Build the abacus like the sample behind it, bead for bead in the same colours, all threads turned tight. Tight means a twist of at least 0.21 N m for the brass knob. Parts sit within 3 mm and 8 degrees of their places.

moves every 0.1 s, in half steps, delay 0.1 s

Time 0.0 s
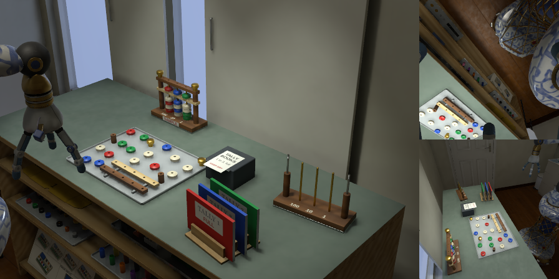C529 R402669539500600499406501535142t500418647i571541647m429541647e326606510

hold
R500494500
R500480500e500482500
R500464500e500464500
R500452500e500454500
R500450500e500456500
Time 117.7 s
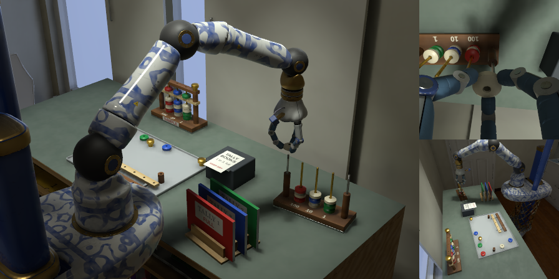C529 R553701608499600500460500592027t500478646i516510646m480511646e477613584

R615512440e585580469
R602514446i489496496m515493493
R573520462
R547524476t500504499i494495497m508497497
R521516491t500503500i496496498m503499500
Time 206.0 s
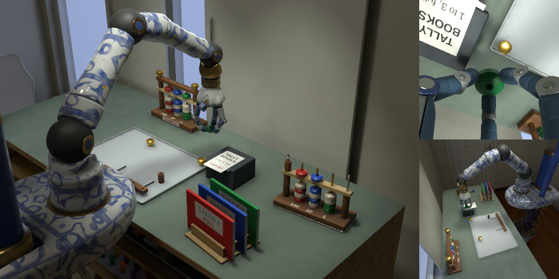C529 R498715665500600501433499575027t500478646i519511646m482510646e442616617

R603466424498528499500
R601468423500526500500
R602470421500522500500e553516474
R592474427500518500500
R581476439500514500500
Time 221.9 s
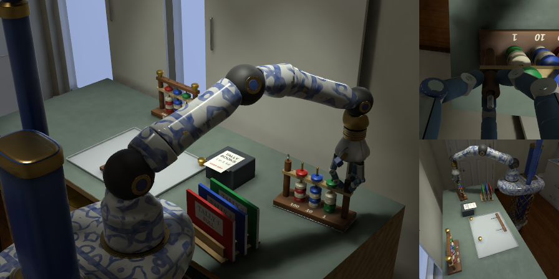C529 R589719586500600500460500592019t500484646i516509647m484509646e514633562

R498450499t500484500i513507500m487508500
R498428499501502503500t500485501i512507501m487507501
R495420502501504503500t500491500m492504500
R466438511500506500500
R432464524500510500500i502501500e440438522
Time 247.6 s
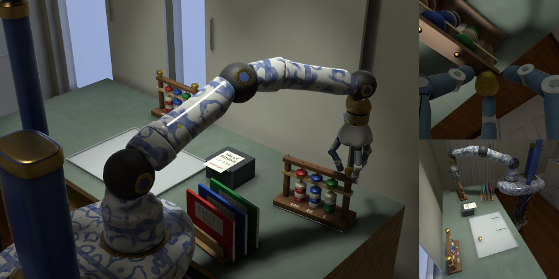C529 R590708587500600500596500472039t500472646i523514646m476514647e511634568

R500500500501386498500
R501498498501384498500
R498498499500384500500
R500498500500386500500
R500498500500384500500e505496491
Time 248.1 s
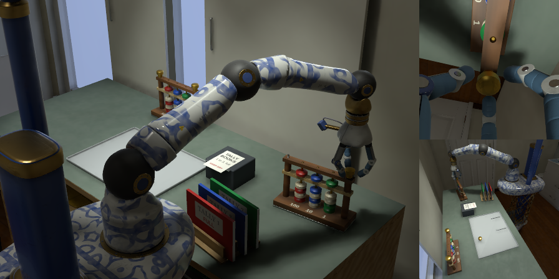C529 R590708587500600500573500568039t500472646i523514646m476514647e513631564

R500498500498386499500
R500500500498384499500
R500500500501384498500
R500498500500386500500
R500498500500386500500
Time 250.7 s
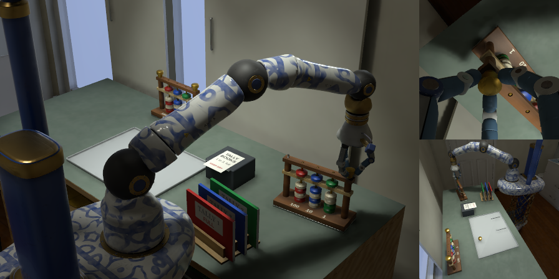C529 R590708586500600500413500548023t500481646i518510646m484511646e515628557

R500498500499622502500t500509496i487494494m511492494e491510520
R500498500501622503500
R500498500500622500500
R500498500500622500500i487495494m510492494
R500498500500622500500
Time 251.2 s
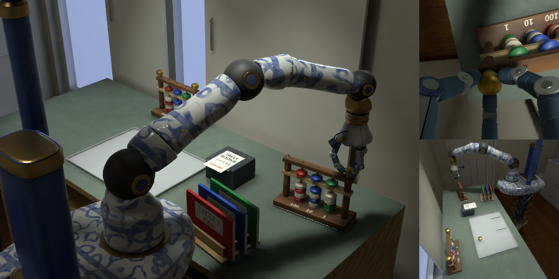C529 R589708586500600500503500600023t500481646i518509646m484510646e513630562

R502498501502622501500
R502498501502622501500
R502498501500622500500e494512519
R500498500500622500500t500511495m510492494
R502498501500622500500i487495494m511492494
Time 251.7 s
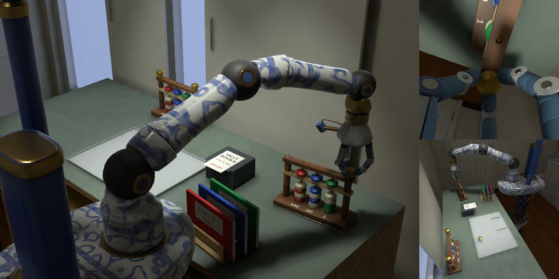C529 R589708586500600500590500543023t500480647i517509646m484509646e511632566

R502498501502622501500t500512495
R502498501500622500500
R500498500500624500500
R501498498500622500500e496514516
R503498499502624501500
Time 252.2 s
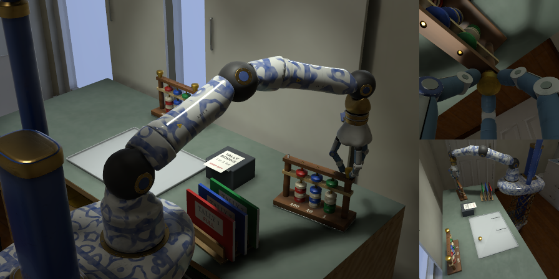C529 R589708586500600500586500449023t500481647i516510646m483509646e511634568

R503498499500622500500
R503498499500622500500t500511495i490494495
R500498500500622500500
R500498500500622500500
R503498499500622500500
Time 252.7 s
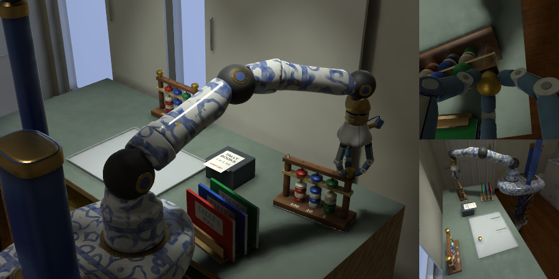C529 R589708587500600500484500401023t500481646i516511646m482510646e509637571

R503498499500620500500e499516511
R501498498502606501500
R500498500500586500500
R501498498500552500500i490492494
hold
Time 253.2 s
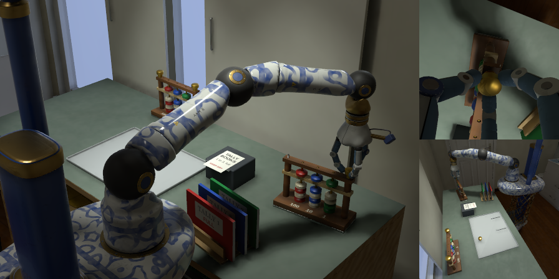C529 R589708587500600500412500452023t500482646i516511646m483510646e509639573

hold
Ri489492494m513490493
Rt500508497i492494496m510493495
R500498500500498500500t500503499i497498499m503497499
R500498500500490500500t500499500i501500500m499500500
R500498500500464500500t500499500i501501500m499501500
R500498500500434500500t500498500i502501500m498501500
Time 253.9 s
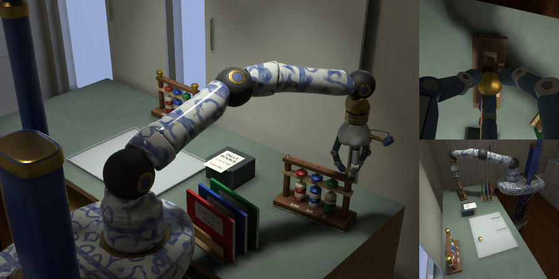C529 R589708587500600500413500451026t500480647i518512646m481511647e509639573

R501500498500406500500t500498500m498501500
R501500498500388500500t500494500i505502500m495503500e502494492
R500500500500380500500t500493500
R499500502499378497500
R500498500501378498500i503501500
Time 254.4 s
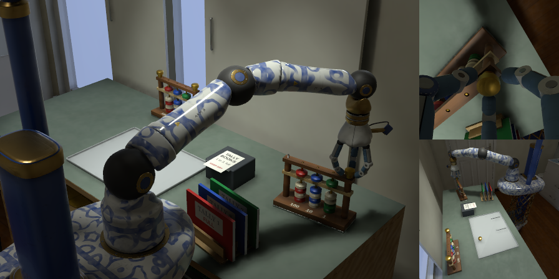C529 R590708587500600500485500401037t500474647i522514646m477513647e510637571

R500498500500378500500
R500500500500378500500e504496493
R500500500500378500500
R498500499500376500500
R500498500501378498500
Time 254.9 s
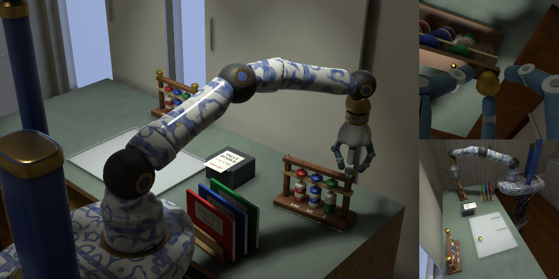C529 R589708587500600500581500442040t500472647i524514646m476514647e511634568

R500498500501378498500
R499498502500376500500
R500500500498376499500
R500500500500378500500e500494491
R498498499500378500500
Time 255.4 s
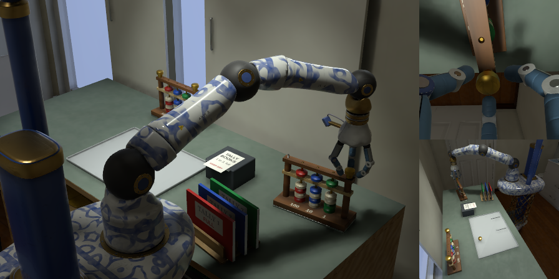C529 R590708587500600500589500546040t500472647i524514646m476514647e512632565

R498500499500378500500
R500500500501376498500
R500500500501376498500
R500498500498378499500
R500498500498378499500
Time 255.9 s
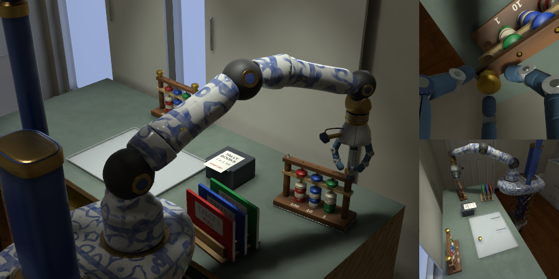C529 R589708587500600500499500600040t500472647i524514646m476514647e514629561

R500498500500378500500
R500500500500378500500e504498489
R500500500501378498500
R499500502501380498500
R498498499500394500500
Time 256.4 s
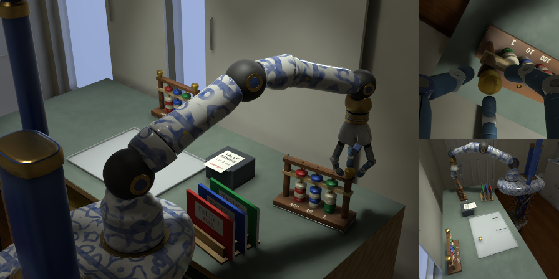C529 R590708587500600500411500546040t500472647i524514646m476514647e515628557

R498498499500414500500
R500498500500450500500
hold
hold
hold
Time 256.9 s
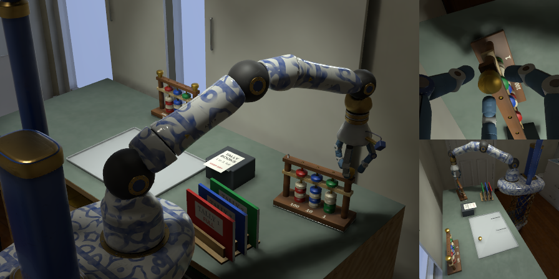C529 R590708586500600500400500497040t500472647i524514646m476514647e516628555

R500502500500504500500t500505500i496497500m505497500
Ri492495500
R500502500500506500500t500505500i496498500m505497500
R500500500500512500500t500505500i496498500m505497500
R500500500500536500500t500503499i497498499m504498498
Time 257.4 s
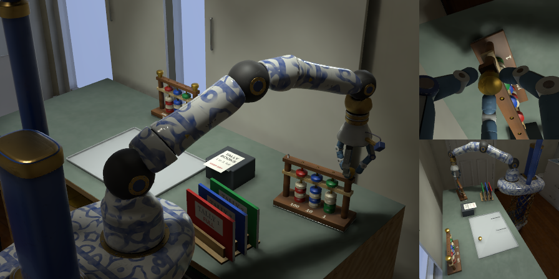C529 R590708586500600500400500500029t500477647i519511647m480511647e516628555

R500500500500564500500t500511495i486492493m514492493
R500500500500592500500t500516492i479488488m521488488
R500498500500610500500t500516492i477488487m521487487
R500498500500620500500t500517491i475487485m522486485e490506522
R500498500500622500500i475488485
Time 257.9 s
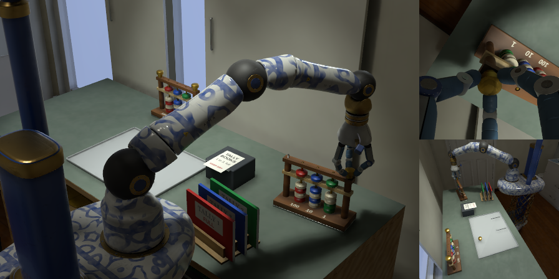C529 R590708586500600500433500574022t500482645i518509646m484510646e514629559

R500498500500622500500m522486486
R500498500502622501500m521486486
R500498500502622501500
R502498501499622502500
R502498501499622502500
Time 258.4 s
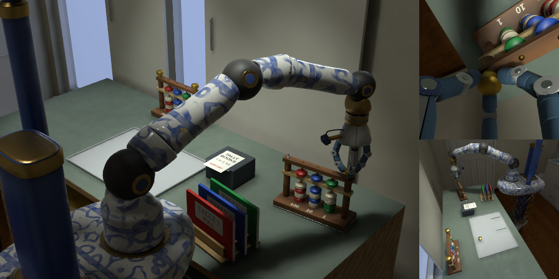C529 R589709586500600500524500597022t500481645i518508646m484510645e513630562

R502498501500624500500e492510519
R500498500500622500500
R502498501500620500500
R502498501502624501500
R503498499500622500500
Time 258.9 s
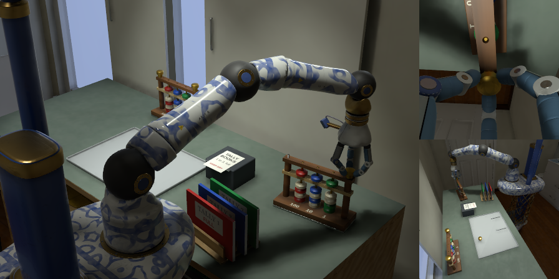C529 R589709587500600500597500523022t500481645i517508646m484509645e512633566

R501498498500622500500
R502498501500622500500e493512517
R503498499500622500500
R502498501500622500500
R503498499500624500500
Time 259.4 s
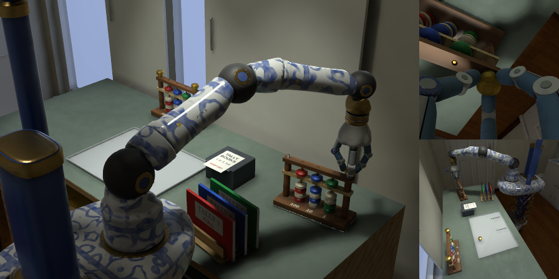C529 R589709587500600500557500418022t500481645i517508645m483509645e510636570

R503498499500622500500
R503498499500622500500
R501498498500622500500t500518491i477489486m524487485e493512512
R501498498500622500500
R503498499500620500500
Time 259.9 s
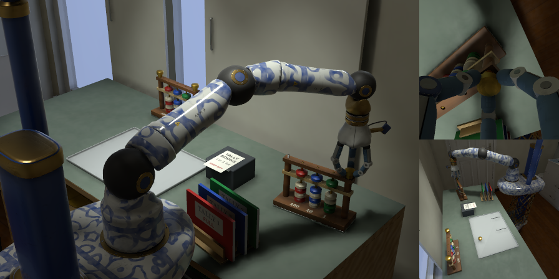C529 R589709586500600500463500407022t500481645i516509645m483509646e510638571

R503498499500606500500
R503498499500584500500
R503496499500550500500t500516492i478488486m523487486
hold
hold
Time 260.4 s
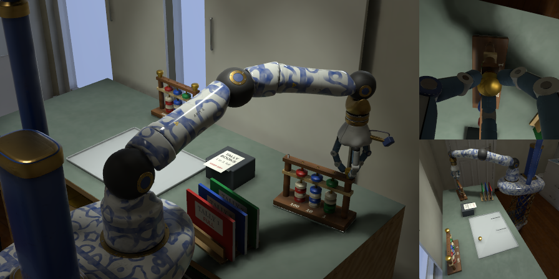C529 R589709587500600500411500455022t500482645i516510646m483510646e509640573

R501498498
hold
R500500500500500500500
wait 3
R503498499500496500500t500513494i481490489m519489489
R503496499500488500500t500505498i492495496m509495496
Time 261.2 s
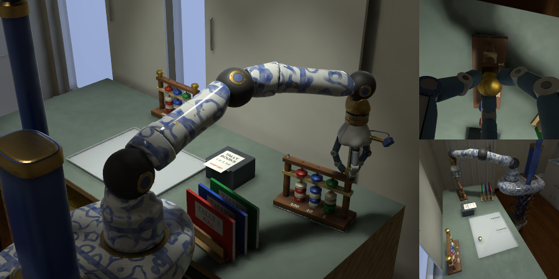C529 R589709587500600500410500456022t500482645i517510646m483510646e509640573

R503498499501464498500t500499500i501500500m500500501
R501498498501434498500t500499500i501500500m499501500
R501498498498404499500t500498500i501500500
R501500498498388499500t500498500i502500500m499501499
R500500500500378500500t500495500i504502500m497502499
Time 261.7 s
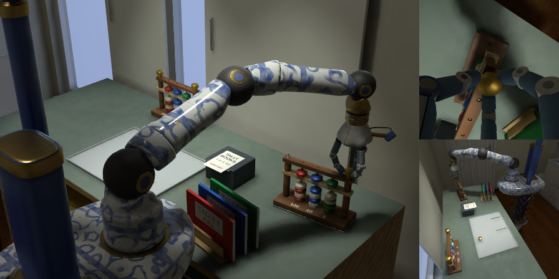C529 R590708587500600500445500416027t500480645i518511646m480511647e510638571

R500498500500376500500t500494500i505503500m496503499e502492492
R500498500501378498500t500495501m496503500
R498500499501380498500t500497501
R498500499500378500500t500498501i502501501
R500500500500378500500
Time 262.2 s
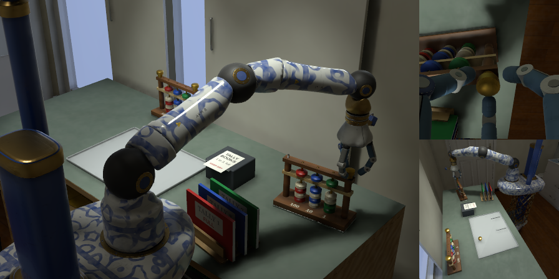C529 R590708586500600500549500413038t500473646i523513646m476514646e510634569

R500500500500378500500e505496491
R500498500500378500500
R500498500498378499500
R501498498501378498500
R500500500501380498500
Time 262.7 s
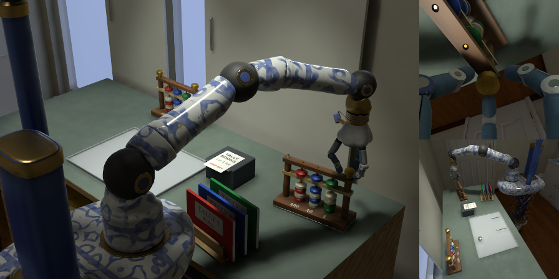C529 R590708586500600500600500504040t500473647i524514647m476514646e512632566

R498500499500378500500
R500500500498378499500
R500498500500378500500
R500498500500378500500e505498491
R500498500500376500500
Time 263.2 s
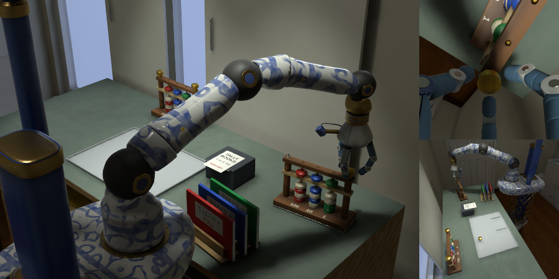C529 R590708586500600500553500585040t500473647i524514647m476514646e513630562

R497500501500376500500
R498500499501378498500
R500500500501378498500
R500498500499378497500
R500498500498376499500
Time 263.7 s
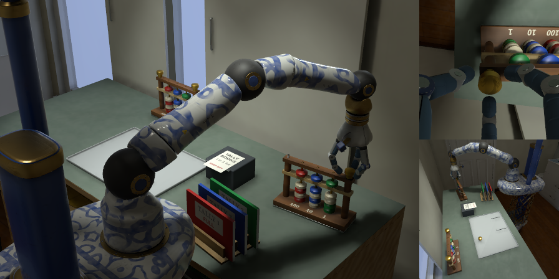C529 R590708586500600500439500579040t500473647i524514647m476514646e515628558

R500498500500380500500
R500500500500396500500
R500500500500416500500
R498500499500450500500
hold
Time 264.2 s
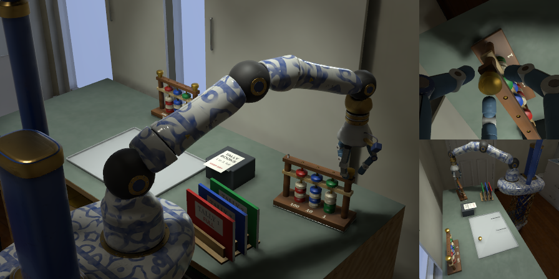C529 R590708586500600500400500500040t500473647i524514647m476514646e517628554

hold
R500498500
Rt500503500i497498499m501499500
R502498501500502500500t500505500i495497499m506496500
R502500501500504500500t500505500i495497500m508495501
R500500500500506500500t500505500i496498500m504498500
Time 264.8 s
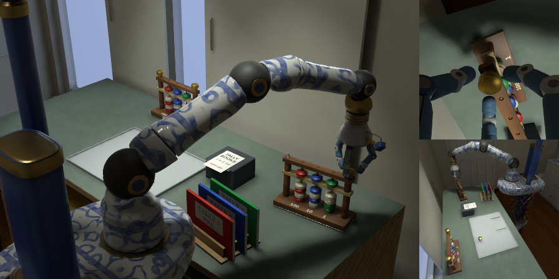C529 R590708586500600500400500498033t500476647i521512646m478512646e517628554

R500500500500510500500t500505500i496498500m504498500
R500500500500534500500t500502499i497498498m504498498e493502512
R500500500500564500500t500507496i489494494m512493494
R499500502500594500500t500512494i483490491m518489490
R500498500500612500500t500514493i479489488m520488488
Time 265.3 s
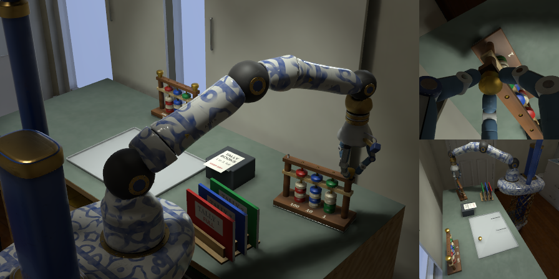C529 R590708587500600500405500531024t500481645i519509646m484510646e516629557

R500498500500620500500t500518491i474487485m524486485
R500498500500620500500i474488484m523486484
R500498500500622500500m523486485
R500498500499622502500i474489485m522486485
R500498500501622503500t500517491i475489485m522486486
